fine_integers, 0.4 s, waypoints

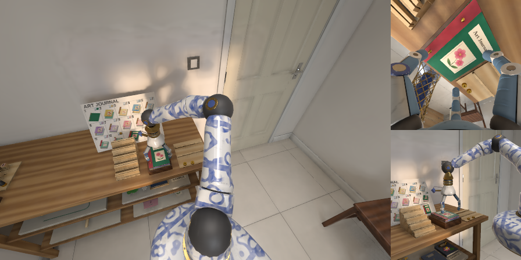R 530 -88 916, 1 -1 -100, -4 -100 0, 114, tips 0 -66 147, 56 32 147, -56 32 147. Base. Camera 3 98 1601, 55 -46 -70, -65 -76 0
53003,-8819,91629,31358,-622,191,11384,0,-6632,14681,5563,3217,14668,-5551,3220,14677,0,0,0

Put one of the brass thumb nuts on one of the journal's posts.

49501,-11987,90851,30739,5950,32,8342,0,-5500,14687,3938,2243,14620,-3928,2251,14630,12,-58,0
